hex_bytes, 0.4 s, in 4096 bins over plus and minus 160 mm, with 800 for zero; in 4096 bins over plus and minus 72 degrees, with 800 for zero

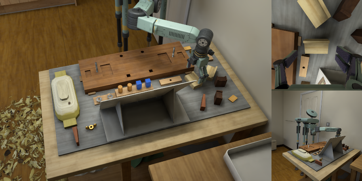R 326 1036 960, 0 100 0, 46 0 -89, 110. Base. Camera 1120, 1 78 63, 100 -1 0

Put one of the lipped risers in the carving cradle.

7DA7F99827F5809801158800800800
